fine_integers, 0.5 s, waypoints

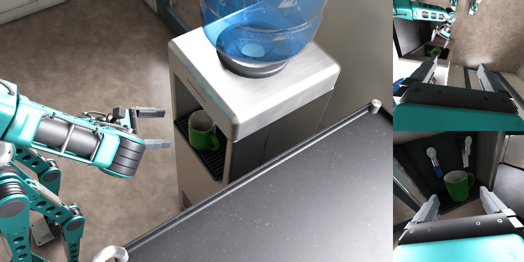R 420 -155 781, 90 -34 -26, -36 -93 0, 94. L 347 -11 1218, 0 0 -100, 0 100 0, 94. Camera 152 -746 1705, 30 48 -82, 85 -53 0
42028,-15535,78077,22895,-4166,17593,9400,34662,-1085,121764,14,-31416,-2,9400

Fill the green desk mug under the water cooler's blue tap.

47850,-16684,76360,21940,-5892,16823,9400,34676,-1082,121764,14,-31414,0,9400
